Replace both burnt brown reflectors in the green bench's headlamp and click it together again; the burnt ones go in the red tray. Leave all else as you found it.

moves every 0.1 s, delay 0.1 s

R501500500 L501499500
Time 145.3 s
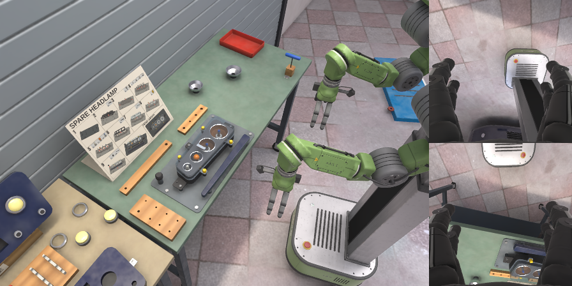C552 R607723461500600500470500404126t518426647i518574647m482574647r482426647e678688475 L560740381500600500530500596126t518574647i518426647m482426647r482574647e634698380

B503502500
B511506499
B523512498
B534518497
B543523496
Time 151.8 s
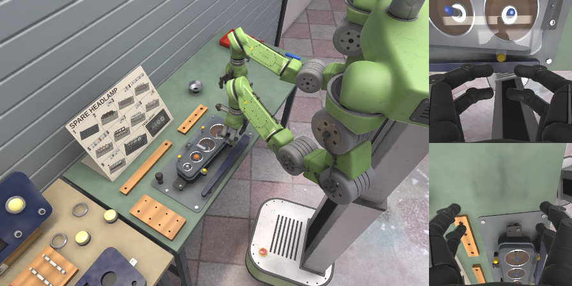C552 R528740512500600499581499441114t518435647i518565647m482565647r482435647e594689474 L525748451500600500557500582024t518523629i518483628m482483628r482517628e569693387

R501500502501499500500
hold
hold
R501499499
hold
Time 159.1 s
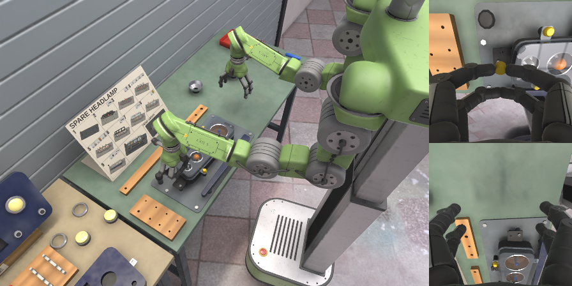C552 R528741515500600500583500444114t518435647i518565647m482565647r482435647e594690475 L467745405501600500557499582011t518513631i518486631m482495629r482505630e542690383

L458501466
L459507468
L463515471
L475528480
L487538489
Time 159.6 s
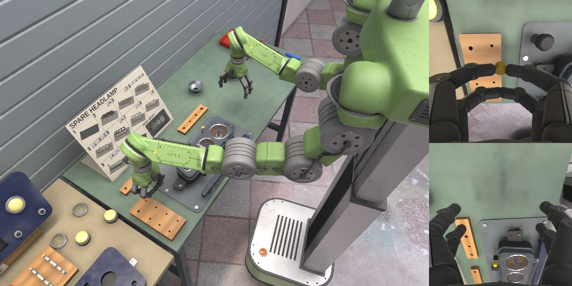C552 R528741515500600500583500444114t518435647i518565647m482565647r482435647e594690475 L445752388501600500557499582011t518513631i518486631m482495629r482505630e521684378

L496535496
L500523500
L502512501
L502504501
hold
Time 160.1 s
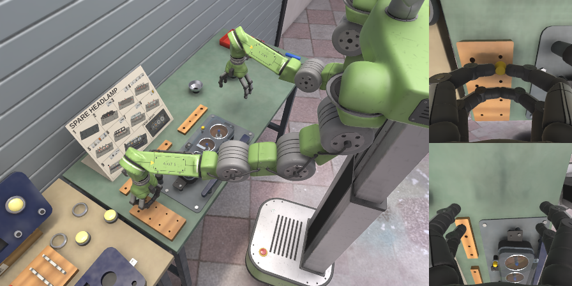C552 R528741515500600500583500444114t518435647i518565647m482565647r482435647e594690475 L444763387500600500557500582011t518513631i518486631m482495629r482505630e519687377

L501499501500500500500
hold
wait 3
L502499500
hold
L502499500
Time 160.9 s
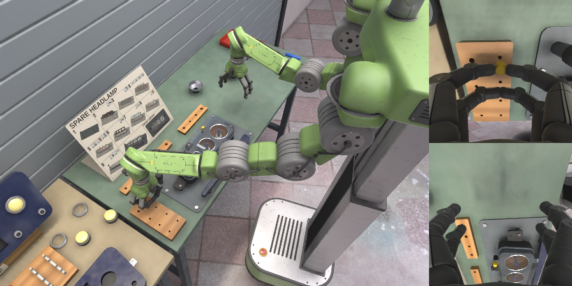C552 R528741515500600500583500444114t518435647i518565647m482565647r482435647e594690475 L444763387500600500557500582011t518513631i518486631m482495629r482505630e519687378

hold
hold
L500503500
L499508499
L500511499
L501510499
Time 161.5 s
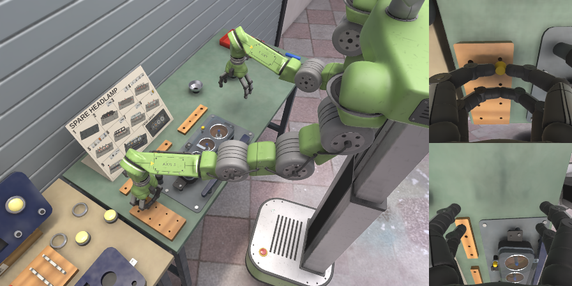C552 R528741515500600500583500444114t518435647i518565647m482565647r482435647e594690475 L443766387500600500557500582011t518513631i518486631m482495629r482505630e519687378

L501510500
L501509500
L502508500
L502506500
L501502500
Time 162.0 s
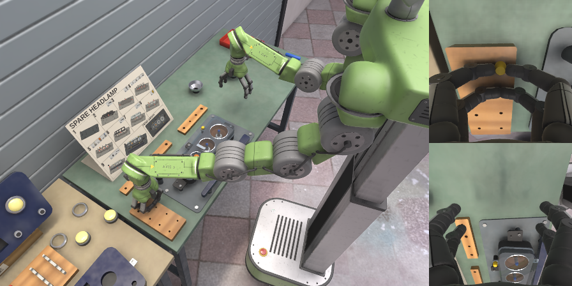C552 R528741515500600500583500444114t518435647i518565647m482565647r482435647e594690475 L443771387500600500557500582011t518513631i518486631m482495629r482505630e517687378

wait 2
Lt500496498i500506497m500504497r500495497
Lt500501500i500501500m500501500r500499500
Li500499500m500499500r500501500
Lt500502500i500499500m500499500r500502500
Lt500502500i500498500m500498500
Lt500503500i500497500m500498500r500502500
Lt500509501i500491500m500488500r500512500
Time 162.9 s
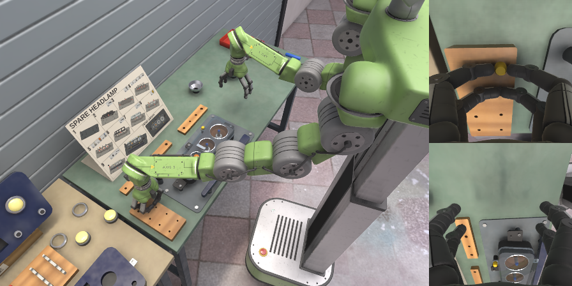C552 R528741515500600500583500444114t518435647i518565647m482565647r482435647e594690475 L443772387500600500557500582015t518515631i518484631m482493630r482508630e517687378

Lt500512501i500489500m500486500r500515500
Lt500512501i500492500m500488500
Lt500509501i500497500
Lt500503499i500502500
Lt500495499
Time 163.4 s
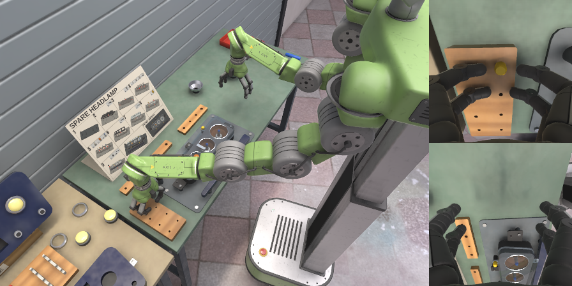C552 R528741515500600500583500444114t518435647i518565647m482565647r482435647e594690475 L443772387500600500557500582039t518529631i518474630m482479630r482522630e517687378

Li500503500
Lt500495500m500499500
L501495500
L501487500
L501475500
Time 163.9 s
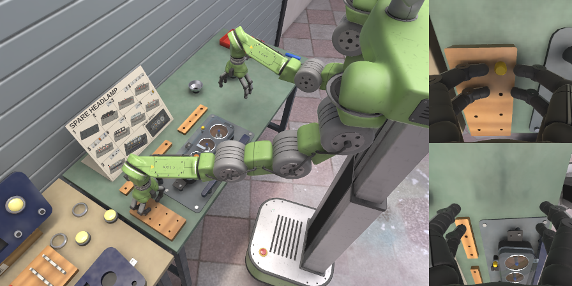C552 R528741515500600500583500444114t518435647i518565647m482565647r482435647e594690475 L443771387500600500557500582030t518523630i518477630m482477630r482523630e517687378

L502462499
L506456502
L514458506500501500500
L526469512
L538483519500501499500
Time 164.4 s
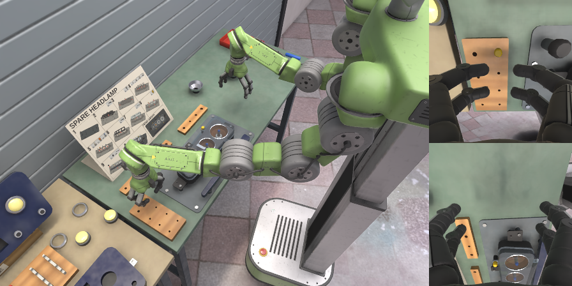C552 R528741515500600500583500444114t518435647i518565647m482565647r482435647e594690475 L446753388499600500557500582030t518523630i518477630m482477630r482523630e523685378

L546494523500501499500
L549498524500502499500e539515505
L550500524
L550501524
L549501524500501499500
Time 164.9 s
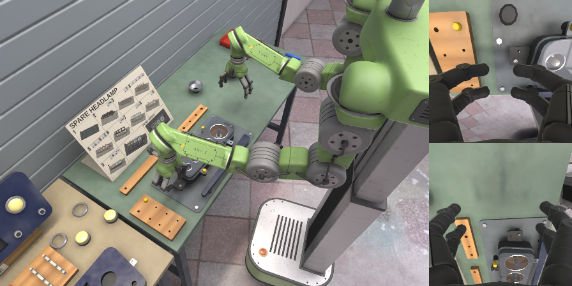C552 R528741515500600500583500444114t518435647i518565647m482565647r482435647e594690475 L468748399499600500559501581030t518523630i518477630m482477630r482523630e544692380

L549501524
L547501523500501498500
L544502522
L534509517500501499500
L520519510
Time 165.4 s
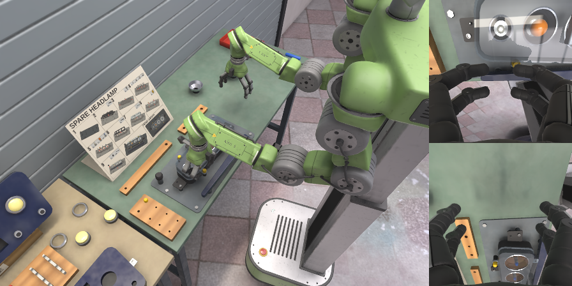C552 R528741515500600500583500444114t518435647i518565647m482565647r482435647e593690475 L493748412499600500560501580030t518523630i518477630m482477630r482523630e563693378

L509524504
L503522501
L501518499
Re500499500 L501515499e500509499
L502510499
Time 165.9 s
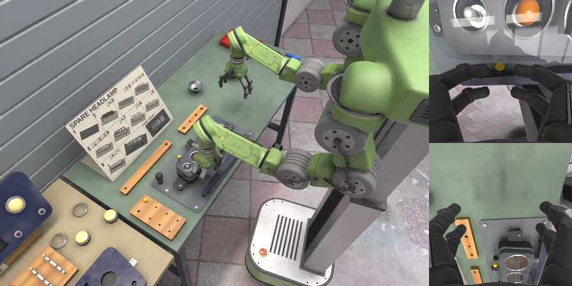C552 R528741515500600500583500444114t518435647i518565647m482565647r482435647e593690475 L498759414500600499561500579030t518523630i518477630m482477630r482523630e566697378

hold
hold
hold
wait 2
L500500499
L500501499
